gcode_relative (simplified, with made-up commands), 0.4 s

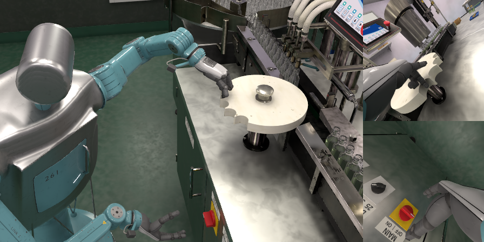R 468 184 597, 69 70 17, 15 10 -98, 96, tips 15 -12 123, 21 104 125, 4 106 125. L 444 461 943, 34 3 -94, -94 -9 -34, 0, tips 52 -87 90, 16 -52 126, 6 -44 74. Camera 915 -480 1690, -43 65 -63, 83 56 1

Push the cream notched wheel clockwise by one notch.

T2 G91 G1 X-6.5 Y15.1 Z-0.5 A0.0 B0.0 C-2.4 S0.0
T2 M100 (thumb) -0.9 1.0 0.0
T2 M100 (index) 1.3 2.4 -0.5
